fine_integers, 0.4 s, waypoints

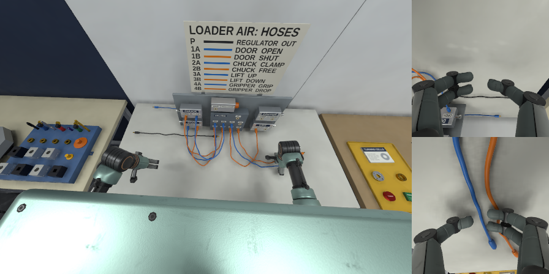R 399 -406 6, -1 -25 -97, 100 -7 0, 21, tips 0 -20 130, 12 18 130, -12 18 130. L 330 300 127, 26 -2 -97, 5 100 -1, 22, tips 0 20 129, 12 -19 130, -12 -19 130. Base. Camera 119 4 787, 50 3 -86, 6 -100 0
39857,-40619,566,21587,20198,-2652,2080,0,-1980,12961,1152,1845,13025,-1151,1773,13029,32983,30043,12697,762,28774,-186,2206,0,1990,12934,1151,-1916,13047,-1152,-1934,13022,0,0,0

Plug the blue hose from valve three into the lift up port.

39857,-40619,1166,21610,20225,-2722,2269,0,-2051,13011,1151,1927,13032,-1151,1927,13040,32909,30149,12742,762,28768,-187,2224,0,2019,12911,1152,-1899,13045,-1152,-1990,13016,0,15,1
